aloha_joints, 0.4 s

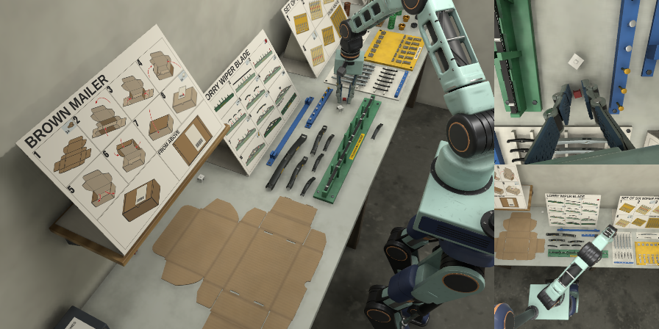R joints 46 50 6 86 -6 44 -143, 452 -375 872, 0 1 -100, 97 26 1, 22. Torso joints 401. Base. Camera 122 910 1926, 35 -58 -73, -89 -45 -7
[0.806, 0.877, 0.112, 1.504, -0.112, 0.769, -2.487, 0.16, 0.401, 0.000, 0.000, 0.000]

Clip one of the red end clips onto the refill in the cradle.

[0.806, 0.878, 0.112, 1.503, -0.112, 0.770, -2.487, 0.01, 0.401, 0.000, 0.000, 0.000]
